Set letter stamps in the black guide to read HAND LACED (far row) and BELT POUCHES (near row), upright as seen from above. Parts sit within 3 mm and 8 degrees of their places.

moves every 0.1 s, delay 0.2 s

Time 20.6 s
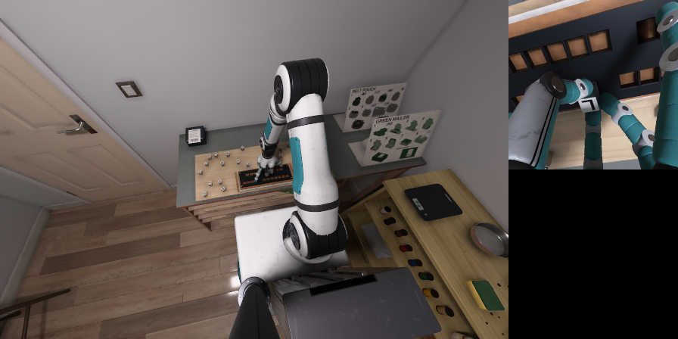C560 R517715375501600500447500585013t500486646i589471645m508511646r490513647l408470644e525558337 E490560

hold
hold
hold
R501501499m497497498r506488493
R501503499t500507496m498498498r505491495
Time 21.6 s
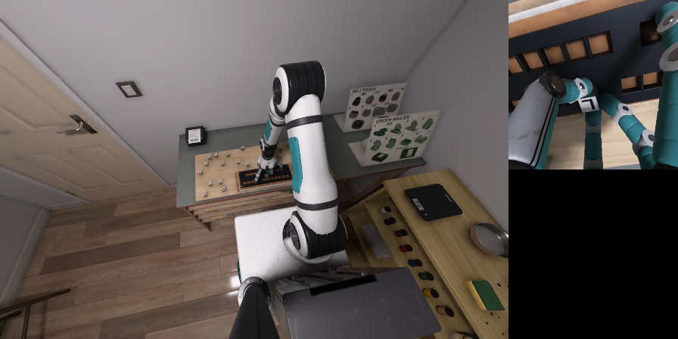C560 R517717375501600500447500585015t500485647i589471645m508511647r490514648l408470644e524560339 E490560

R501491499t500497499m502503500r498502499
R501485499t500493499i508497496m504506500r497505499l493498496
R502481500500501501500t500495500i513496492m504506500r497504499l488497493
R505484502500505501500i518494488r499502500l485495490
R509489505500511500500t500499501i515495489l488496490
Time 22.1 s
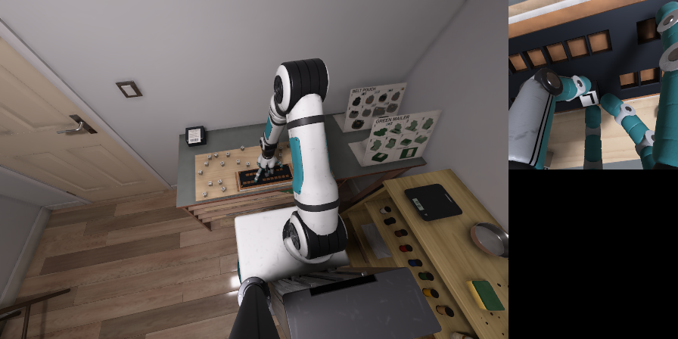C560 R517714375501600500447500585022t500481646i590471645m510514646r488517647l407469644e525557336 E490560

R517494511500521500500l492497493
R525496516500531500500i506498495l493498494
R532498520500539500500i504499497l493498494
R536499523500544500500l496499497
R537499524500546500500l498499498
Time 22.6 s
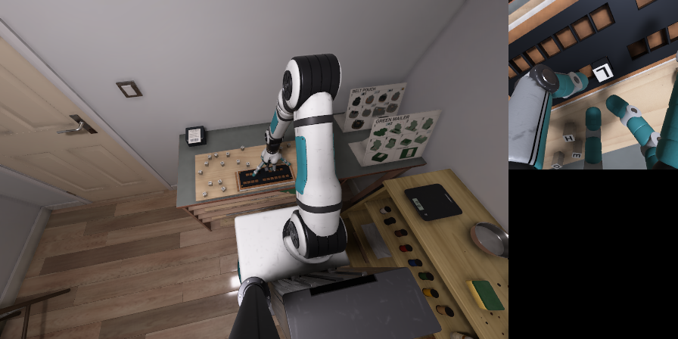C560 R523709380500600500474500597029t500477647i610464632m513518646r486519647l392465634e530554335 E490560

R537499524500547500500l499500499
R537499523500547500500
R537499523501547500500l499500499
R537499523501547499500i500500499
R537499524500546499500
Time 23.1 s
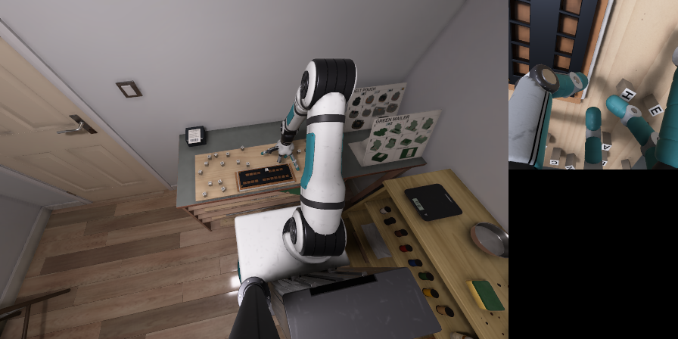C560 R542709392500600499555501583030t500477647i613464630m513518646r487519647l388464630e541559339 E490560

R537500524500546500500i501499499
R536500523500546500500i504498496
R532501521500542500500i504499496
R528504518501536499500i501500499
R520510512501526499500
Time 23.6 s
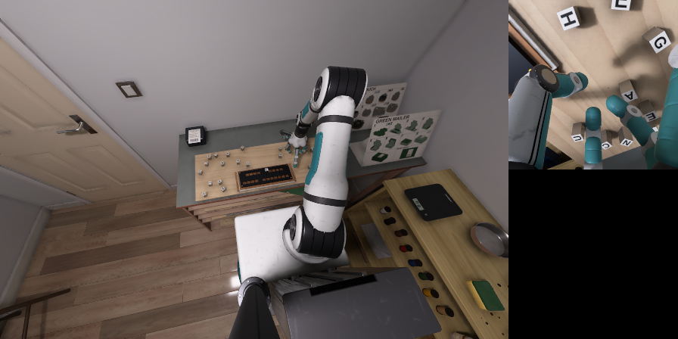C560 R562709405500600499599501512030t500477647i612464630m513518646r487519647l387463629e551566343 E490560

R512514507501516500500
R505513503500507500500
R501509500
R500504499
hold
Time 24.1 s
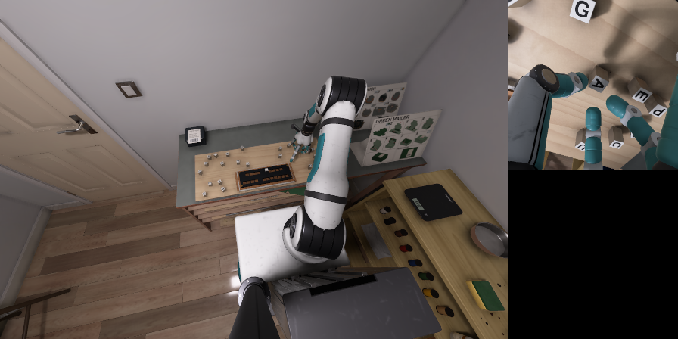C560 R571714411500600500595500470030t500477647i613464629m513518646r487519647l387463629e557574347 E490560

hold
hold
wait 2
R499499499
hold
R499499499
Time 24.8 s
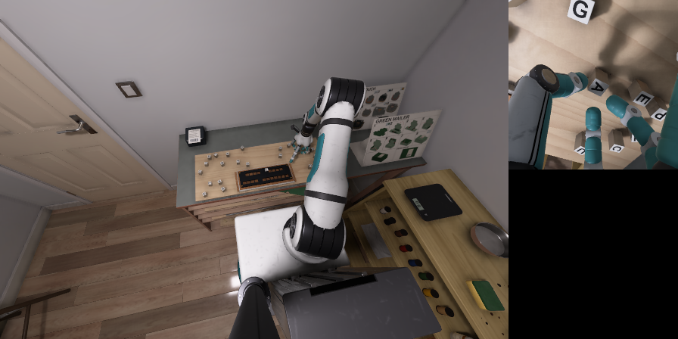C560 R571716411500600500596500470030t500477647i613464629m513518646r487519647l387463629e557575348 E490560

hold
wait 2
R501503499
R502507500t500502500m500499501r501498500
R502510500t500501499m500501500r500499499
R502511499t500504498i498500501m498498499r502497498l502500502
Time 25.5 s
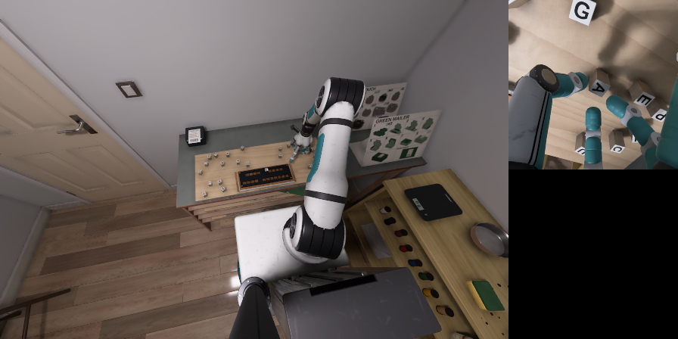C560 R571716411500600500596500470030t500477647i613464629m513518646r487519647l387463629e557575348 E490560

R501509499t500501500i500500499m499499500r501499500l500500499
R500504499t500504501i501500499m497496501r503497501
Rt500507501m496494501r504494501
R500500499t500504500m497496500r503496500
Rt500505500m496494500r503495500l497499497
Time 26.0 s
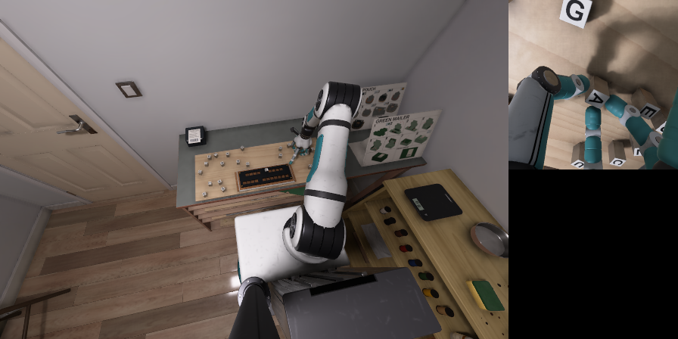C560 R571721411500600500596500470024t500481646i612464629m512517647r488516646l389464631e557579349 E490560

R500499499t500503498i499500501m498496498r501498499
R500497499t500507496i496501503m497494496r503496497l498500499
R500495499t500510494i494502505m495491494r504494495l502501502
R500486499t500510494i494502505m495491494r504495496l505502504
R499476499t500507497i494502505m496493496r502498499l507502505
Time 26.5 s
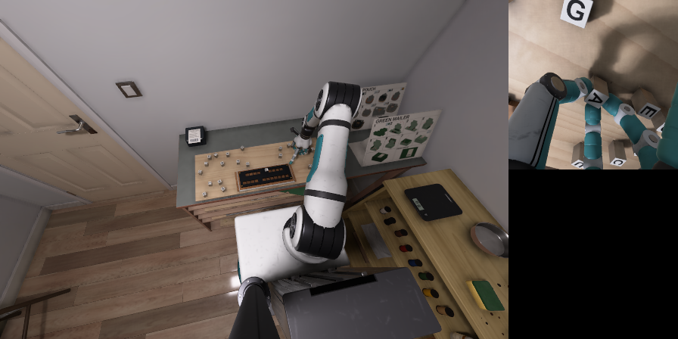C560 R571721411500600500596500470015t500485647i612464630m509514648r492511646l391465632e557578349 E490560

R496470496500496500500i494502505r501499499l506502505
R490469491500490500500t500507496i494502504m496492495r502498498l506502504
R480476484500480500500t500509495i494502504r503497498l506502504
R470485478500471500500i493502504m495490494r503496497
R462493472500463500500t500509495i493502504r503496498l505501503
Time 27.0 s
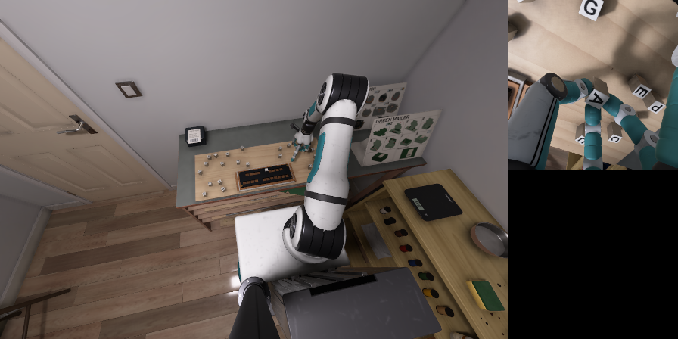C560 R569709410500600500597500477014t500486647i603467637m509514647r492511645l398467638e555569345 E490560

R458497468500458500500i494502504l505501503
R456499466500456500500i495501503r503497498
R456499466500455500500i495501503
R456499467499455500500i495501503
R457499467499456501500
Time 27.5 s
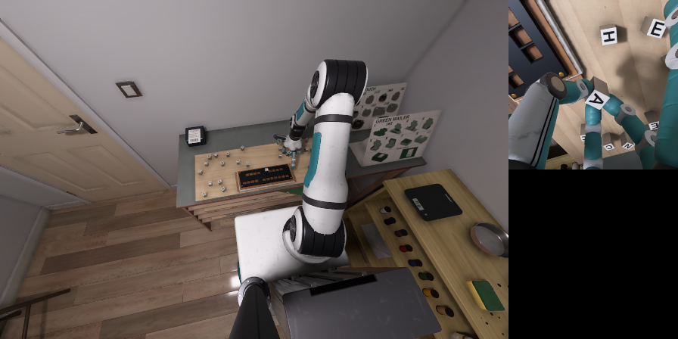C560 R550706396500600501590499544013t500486646i594470643m510514647r492510645l406469643e545558339 E490560

R461500470499461501500
R467502474500466500500
R477505481500476500500
R486508488500485501500
R494513495500493501500
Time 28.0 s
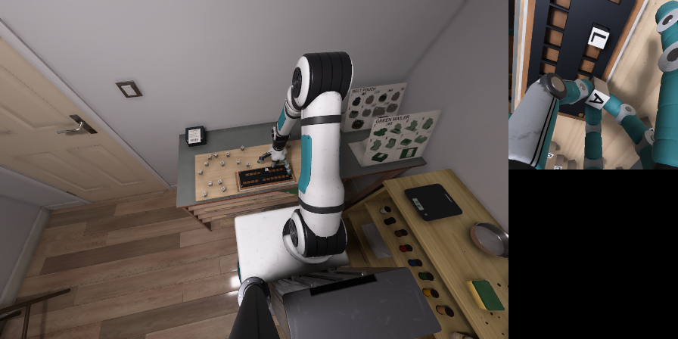C560 R528706380501600500535499594013t500486646i589471645m510514647r493511645l406469643e533553334 E490560

R499516498
R501513499
R502507500
R501503499
R501500499
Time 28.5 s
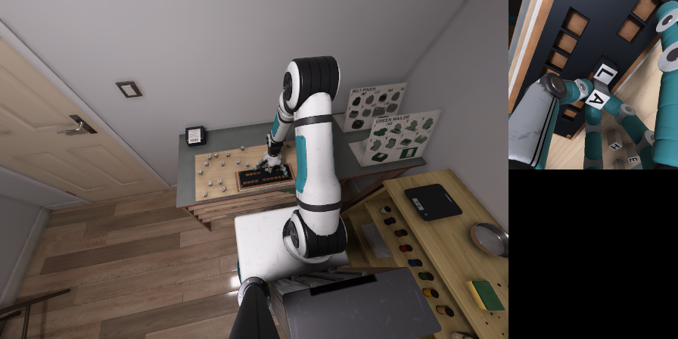C560 R524713377500600500522500598013t500486646i589471646m510514647r493511645l406469643e530556337 E490560

Rm495489494r502498499
hold
hold
hold
R501499500
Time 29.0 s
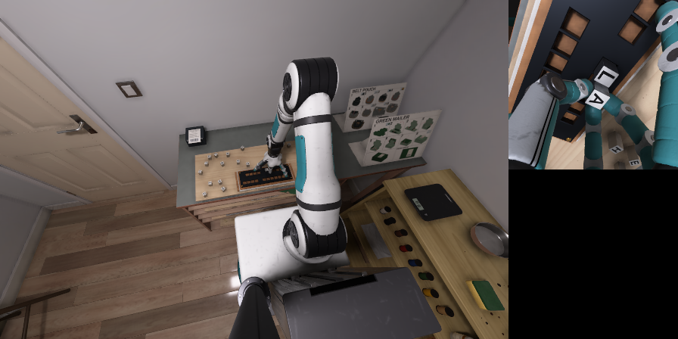C560 R524714377500600500522500598014t500486646i589471646m510514647r492511646l406469643e530557338 E490560

R502499500
hold
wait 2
R501500498500499500500
hold
R501500499
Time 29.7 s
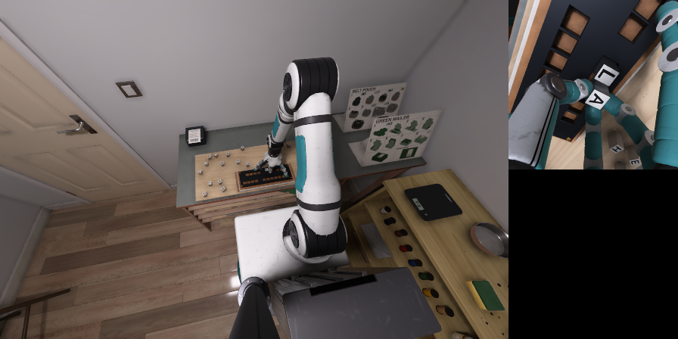C560 R524714377500600500522500598014t500486646i589471646m510514647r492511646l406469643e530557338 E490560

R501500499
R501501499
R501501499
R500502499
R500503499
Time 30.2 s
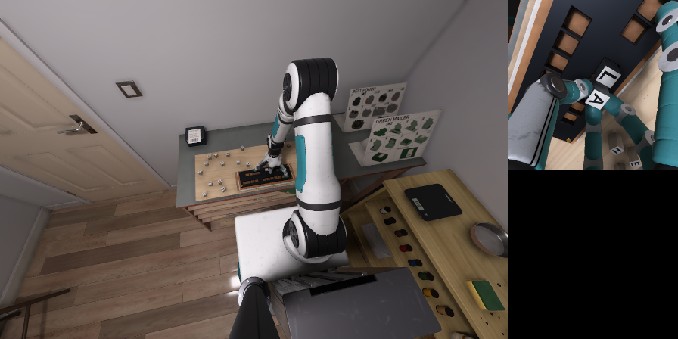C560 R524715377500600500521500598013t500486646i589471646m510514647r492511646l406469643e530558338 E490560

R501502499
hold
hold
hold
R501501499
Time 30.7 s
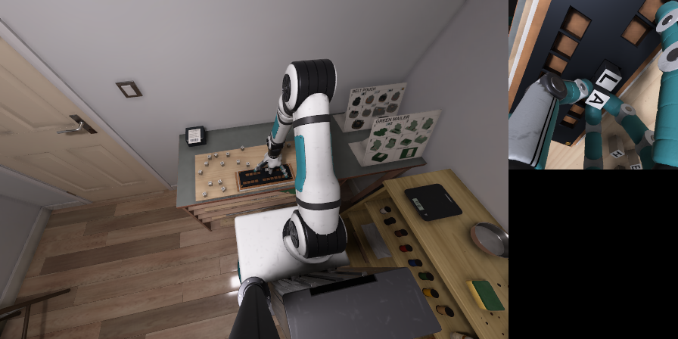C560 R524716377500600500521500598013t500486646i589471646m510514647r492511646l406469643e530559339 E490560

R501503499t501507496m496491495r501499499
R501503499t500502499m498497499
Rt500499500m500501500r500501500
hold
R501498500t500499500m501501500r499501500
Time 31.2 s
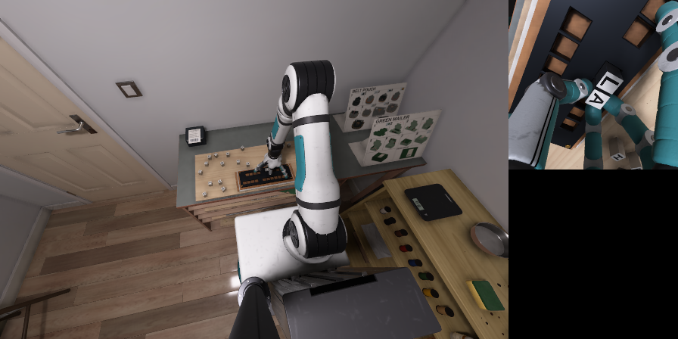C560 R524717376500600500521500598015t500485646i589471646m510514647r492511646l406469643e530559339 E490560

R501495500r499501500
R501491499t500497499m502502499r498503500
R500485499t500494499i508498496m503504499r496506500l494498496
R499482499500499500500t500494500i513496492l489497493
R495484500500494500500i516495489m502502500r497504501l485495489
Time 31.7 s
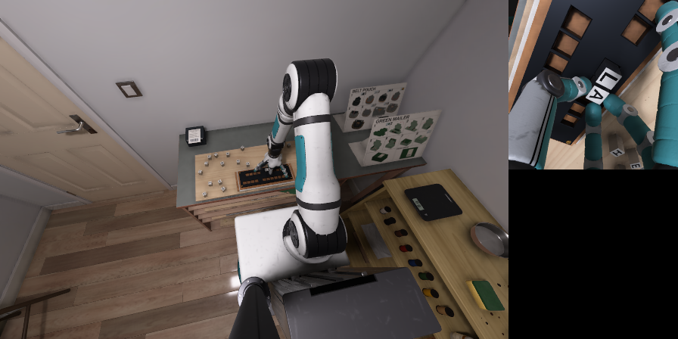C560 R524715376500600500521500598020t500482646i589471645m512516647r491513646l406469643e530558338 E490560

R488489501500488500500i515495489r498502501
R474494504500478500500i511497492m500499500l491497493
R461496505500467500500i507498494
R451498506500458500500i504499497l497499497
R445499507500453500500
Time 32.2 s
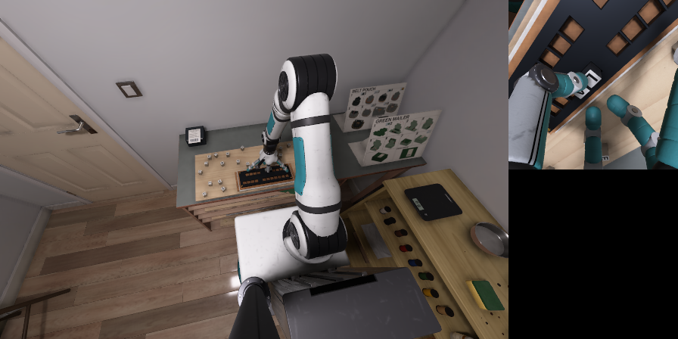C560 R516709378500600500496500600029t500477646i610464632m514519647r487518646l389464631e526554334 E490560

R443499507499451500500l497499497
R443499507499451501500
R443499508500451501500
R443499508500450501500
R442499507500450501500
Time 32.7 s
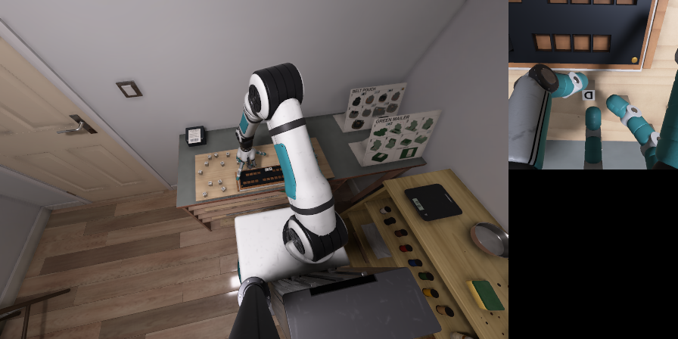C560 R486709382501600500421501561029t500477646i613463629m514518647r487518647l389464631e511559333 E490560

R443499507500450501500
R443499507500450501500
R443499508500451501500
R443499508500451501500
R444499507500451501500
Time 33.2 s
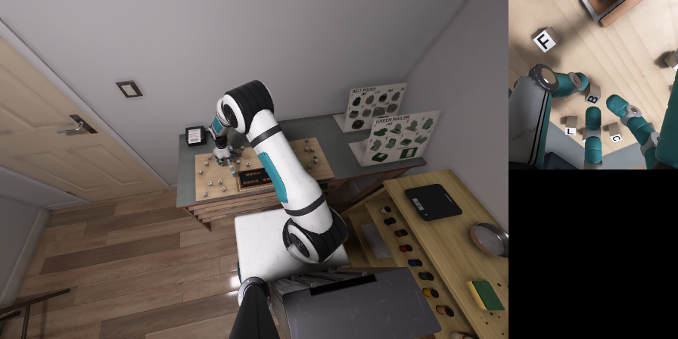C560 R455708387501600499404500473029t500477646i613463629m514518647r487518647l388463630e496568332 E490560

R449501506501455501500
R457504505501462501500
R470509504500473501500
R482513502500483501500
R493513501500492501500
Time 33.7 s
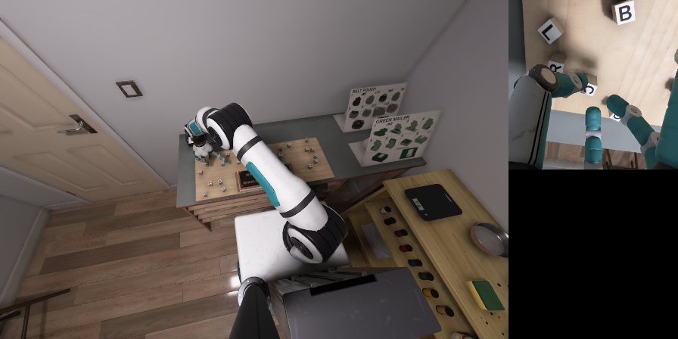C560 R428710391501600500452500412029t500477646i613463629m514518647r487518647l388463630e484583332 E490560

R499509500
R501504499
hold
R501499499
hold
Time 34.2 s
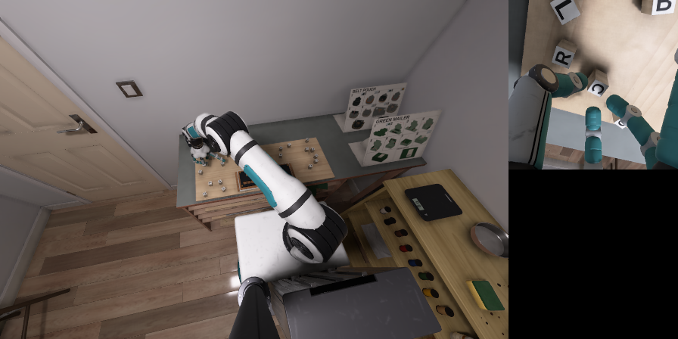C560 R425715391500600499462499408029t500477646i613463629m514518647r487518647l388463630e481591333 E490560

hold
R501502498
R501506497t500501500m499499500r501499500l499500499
R501509498
R501510499t500504498i499500501m497497498r502497498l501500500
R501509499t500502500i500500499m498498500r501498500l498499498
R501505499t500505500m497496500r503496500
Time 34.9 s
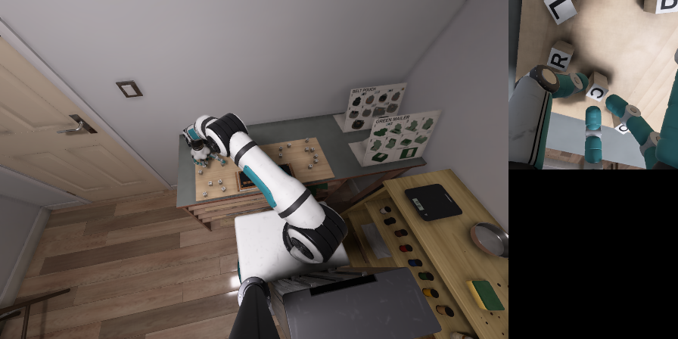C560 R424719391500600499462500408027t500478646i613463629m513517646r488517647l389464631e481592333 E490560

Rt500507501m496494501r504494501
Rt500504500m498496500r503497500
Rt500500501m500499500r503496500l499500499
Rt500503498i503499497m498497498r501499499
R501497499t500507496i501500499m496494496r503496497l502501502
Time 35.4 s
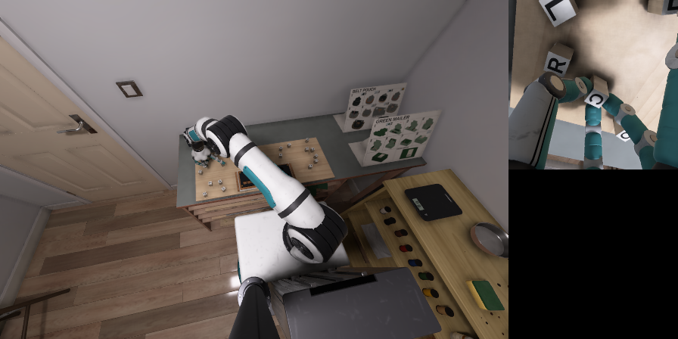C560 R424721391500600500462500408016t500484647i609465633m510514647r491512647l388463629e480595333 E490560

R502494499t500510494i498501502m494492495r504494495l505502504
R501485499t500508496i495502504m495493496r503496497l507502506
R502476499t500506497i495502504m496494496r502498498l507502506
R507469499501505500500i495501504l505502503
R516469497500511500500t500507496i494502504m496493496r502497498l503501502
